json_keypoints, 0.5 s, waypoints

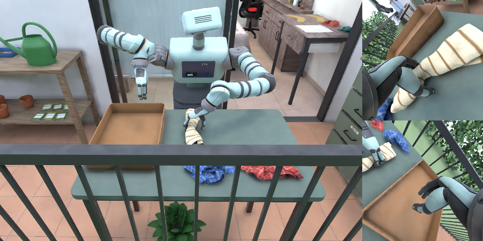R 559 -242 977, -10 0 -99, 99 -1 -10, 25, tips 13 21 105, 18 58 105, 3 57 105. L 618 -25 841, 5 1 -100, -15 99 0, 49, tips 12 -10 104, 18 -71 106, 3 -71 105. Base. Camera 1416 -46 1468, -81 -4 -59, -3 100 -2
{"right": {"points": [570.9, -242.2, 1095.9, 536.3, -242.3, 978.9, 580.7, -242.5, 974.3], "thumb": [12.5, 20.6, 104.5], "index": [17.6, 58.1, 105.2], "middle": [3.4, 57.5, 105.0]}, "left": {"points": [611.5, -26.1, 960.4, 612.9, 8.8, 840.6, 623.3, -59.2, 840.6], "thumb": [12.1, -9.5, 104.3], "index": [17.6, -70.9, 105.6], "middle": [3.4, -70.8, 105.5]}, "base": [0.0, 0.0, 0.000]}

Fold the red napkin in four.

{"right": {"points": [570.9, -242.4, 1095.9, 536.5, -242.4, 978.8, 580.6, -242.6, 974.2], "thumb": [12.6, 20.7, 104.9], "index": [17.6, 58.1, 105.1], "middle": [3.4, 58.0, 104.6]}, "left": {"points": [611.5, -26.3, 966.6, 612.5, 11.6, 846.7, 623.7, -62.2, 846.8], "thumb": [13.1, -5.8, 104.4], "index": [17.6, -72.4, 105.3], "middle": [3.4, -73.8, 105.5]}}
